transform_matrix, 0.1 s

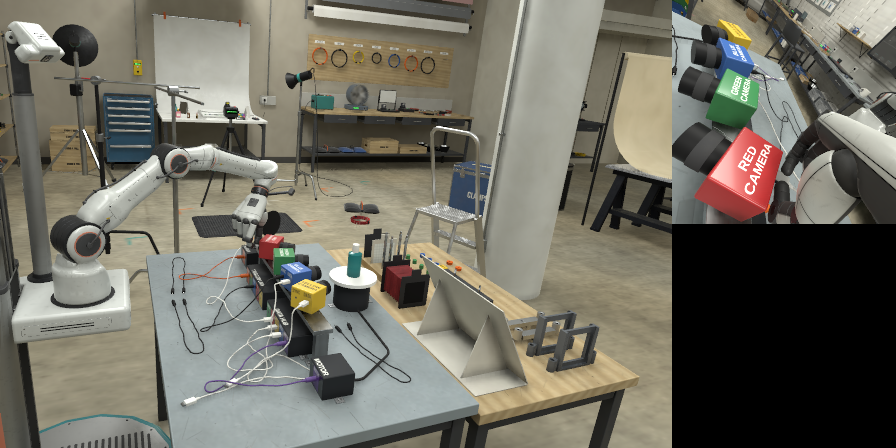R 614 189 155, -4 -3 -100, -60 -80 5, 2, tips 25 50 155, 26 82 157, 9 64 89, -15 61 79, -32 59 72. Base. Camera 189 -1510 836, 38 87 -31, 92 -38 8
matrix: 0.800 -0.598 -0.043 0.614 -0.600 -0.800 -0.030 0.189 -0.016 0.050 -0.999 0.155; gripper: 0.002; thumb: 0.025 0.050 0.155; index: 0.026 0.082 0.157; middle: 0.009 0.064 0.089; ring: -0.015 0.061 0.079; little: -0.032 0.059 0.072
base: 0.000 0.000 0.000

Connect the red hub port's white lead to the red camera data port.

matrix: 0.800 -0.599 -0.044 0.617 -0.600 -0.799 -0.032 0.186 -0.016 0.052 -0.999 0.155; gripper: 0.000; thumb: 0.030 0.075 0.142; index: 0.031 0.057 0.141; ring: -0.015 0.061 0.080; little: -0.031 0.059 0.072
